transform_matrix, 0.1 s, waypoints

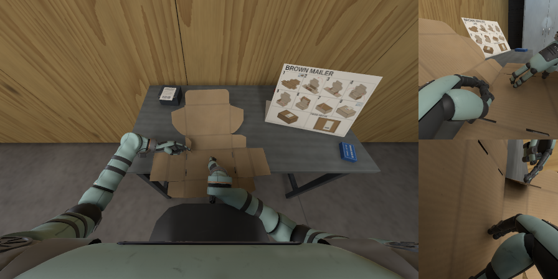R 342 -50 819, 30 -49 -82, 78 62 -8, 81, tips 13 -10 103, 18 88 105, 4 89 105. L 387 138 842, -43 -57 -70, -67 72 -17, 0, tips 28 -65 79, 24 -93 102, 5 -34 54. Base. Head 0 53. Camera 96 2 1425, 55 0 -83, 0 -100 0
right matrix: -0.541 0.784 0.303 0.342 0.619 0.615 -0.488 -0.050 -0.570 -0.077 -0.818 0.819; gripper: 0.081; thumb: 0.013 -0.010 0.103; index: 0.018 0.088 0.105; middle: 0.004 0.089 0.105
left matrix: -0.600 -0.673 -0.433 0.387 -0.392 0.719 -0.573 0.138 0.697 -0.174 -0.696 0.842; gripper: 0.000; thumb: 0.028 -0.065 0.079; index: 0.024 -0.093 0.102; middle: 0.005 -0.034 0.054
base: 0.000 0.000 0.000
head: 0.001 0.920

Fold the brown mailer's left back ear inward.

right matrix: -0.559 0.783 0.274 0.341 0.609 0.611 -0.506 -0.053 -0.563 -0.116 -0.818 0.810; gripper: 0.072; index: 0.025 0.073 0.107
left matrix: -0.600 -0.672 -0.434 0.388 -0.393 0.720 -0.573 0.138 0.697 -0.173 -0.696 0.842; thumb: 0.028 -0.065 0.080; index: 0.024 -0.094 0.101
base: 0.000 0.000 0.001
head: 0.000 0.923
